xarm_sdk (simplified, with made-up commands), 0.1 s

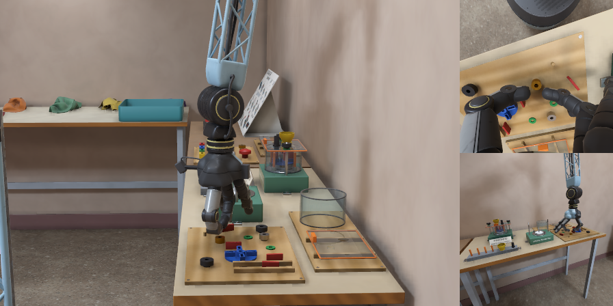R 418 -332 31, 0 0 -100, 58 81 0, 20, tips 0 -23 157, 30 125 157, 0 20 160, -30 125 157. Camera 5 -1648 484, 31 93 -20, 95 -31 0
arm.set_servo_cartesian([417.9, -332.0, 30.8, 179.9, -0.1, 144.3])
arm.set_gripper_position(109)
arm.move_thumb(0.0, -22.7, 157.5)
arm.move_index(30.3, 124.7, 156.6)
arm.move_middle(0.0, 20.1, 159.6)
arm.move_ring(-30.3, 124.7, 156.6)

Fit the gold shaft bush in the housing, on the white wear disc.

arm.set_servo_cartesian([417.7, -331.9, 18.8, 179.9, -0.1, 144.5])
arm.set_gripper_position(110)
arm.move_thumb(0.0, -23.4, 157.1)
arm.move_index(30.3, 125.4, 157.0)
arm.move_middle(0.0, 19.8, 159.1)
arm.move_ring(-30.3, 125.4, 157.0)
